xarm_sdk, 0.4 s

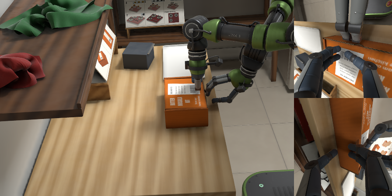R 384 10 42, 85 -2 -53, 53 0 85, 26, tips 0 -22 145, 12 21 147, -12 21 147. L 436 0 93, -1 -47 -88, 3 88 -47, 9, tips 0 12 145, 12 -14 147, -12 -13 146. Base. Camera 525 1422 912, 6 -85 -52, -100 -2 -8
right.set_servo_cartesian([383.5, 10.5, 42.2, 121.7, 0.6, 89.0])
right.set_gripper_position(173)
right.move_thumb(0.0, -22.1, 145.5)
right.move_index(11.5, 20.9, 146.5)
right.move_middle(-11.5, 20.6, 146.7)
left.set_servo_cartesian([436.3, 0.1, 93.1, -151.9, 0.4, 178.4])
left.set_gripper_position(58)
left.move_thumb(0.0, 12.2, 144.9)
left.move_index(11.5, -13.6, 146.8)
left.move_middle(-11.5, -13.2, 146.2)
base.move(0.0, 0.0, 0.0)

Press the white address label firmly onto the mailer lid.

right.set_servo_cartesian([383.4, 10.3, 42.2, 121.7, 0.5, 89.0])
right.move_thumb(0.0, -22.3, 145.6)
right.move_index(11.5, 21.2, 146.6)
right.move_middle(-11.5, 20.9, 147.0)
left.set_servo_cartesian([432.3, 0.1, 90.6, -151.9, -0.2, 178.5])
left.set_gripper_position(134)
left.move_thumb(0.0, 23.5, 147.9)
left.move_index(11.5, -13.7, 146.1)
left.move_middle(-11.5, -13.1, 146.1)
base.move(-0.1, -0.1, 0.0)
